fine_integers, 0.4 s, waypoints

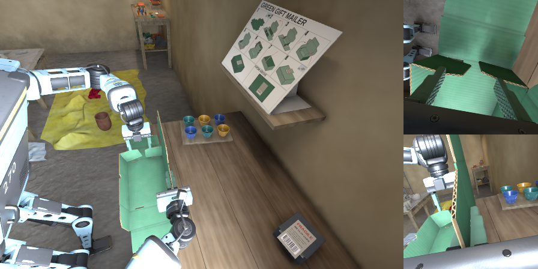R 546 -89 946, 3 100 0, 100 -3 1, 2. L 454 149 873, -1 -1 -100, 100 -3 -1, 75. Base. Camera 494 -507 1553, 26 67 -69, 95 -31 6
54582,-8865,94621,-12228,-12021,-12384,240,45373,14895,87310,-22535,-21880,158,7548,0,0,0

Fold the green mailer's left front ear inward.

54594,-8860,94220,-12292,-11909,-12310,0,46268,13770,85356,-22533,-21871,121,7597,-24,-2,0
